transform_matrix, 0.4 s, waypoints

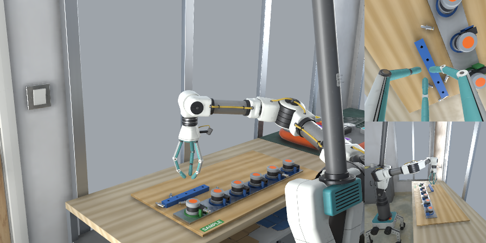R 676 -14 94, -1 0 -100, -65 76 1, 23, tips 0 -18 199, 16 9 200, -16 9 200. Base. Camera -499 914 742, 77 -58 -28, -60 -80 1
matrix: -0.764 -0.646 -0.013 0.676 -0.646 0.764 0.002 -0.014 0.008 0.010 -1.000 0.094; gripper: 0.023; thumb: 0.000 -0.018 0.199; index: 0.016 0.009 0.200; middle: -0.016 0.009 0.200
base: 0.000 0.000 0.000

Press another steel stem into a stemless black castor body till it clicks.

matrix: -0.643 -0.766 -0.006 0.703 -0.766 0.643 0.003 0.054 0.002 0.006 -1.000 0.060
